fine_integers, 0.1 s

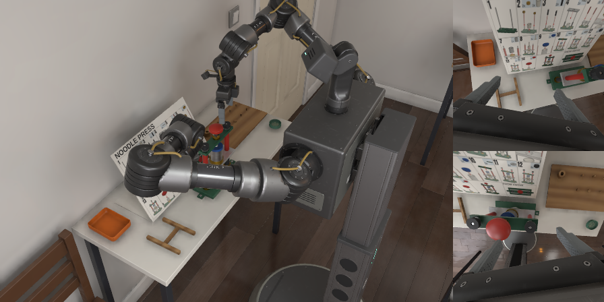R 487 -93 298, 1 0 -100, 30 -95 0, 110. L 486 234 252, 45 -19 -87, -39 -92 0, 110. Base. Camera -260 1092 1322, 40 -64 -66, -85 -53 -1
48729,-9271,29800,-31038,-4720,-93,10959,48556,23377,25217,28898,-5780,7477,10961,0,0,0

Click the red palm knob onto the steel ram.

48465,-15225,28985,-31012,-4704,-16,11000,48553,23364,25214,28926,-5783,7460,10961,0,0,2
